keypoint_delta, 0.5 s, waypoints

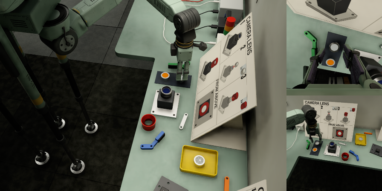R 120 807 735, -1 100 0, 3 0 -100, 54. Base. Camera 866, -3 80 61, 100 4 0

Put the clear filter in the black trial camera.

R501519500500500500500500500 B499500500
